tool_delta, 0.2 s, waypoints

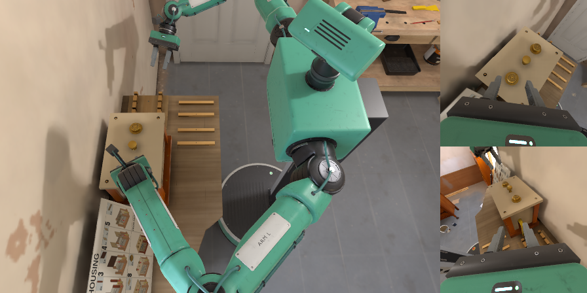R -202 918 810, -24 53 -81, -96 1 29, 40. L -264 921 382, -33 78 54, 85 0 53, 54. Base. Camera 1283, 4 90 44, 100 -5 0

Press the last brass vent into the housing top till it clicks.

R501500500 L505499463500500500500 B500500500
